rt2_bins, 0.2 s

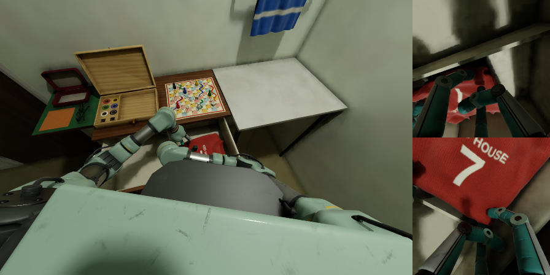R 315 139 87, 15 -13 -98, -92 -39 -9, 33, tips 0 28 102, 19 11 146, -20 11 147. L 456 196 87, 7 -17 -98, 85 53 -3, 33, tips 0 -29 102, 20 -11 147, -19 -11 147. Base. Head 8 58. Camera 93 12 768, 52 7 -85, 14 -99 0

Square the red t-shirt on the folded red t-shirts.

0 128 128 136 128 128 128 196 128 128 128 128 128 128 128 128 128 127 129 136 128 128 128 195 128 128 128 128 128 128 128 128 128 128 128 128 128 128
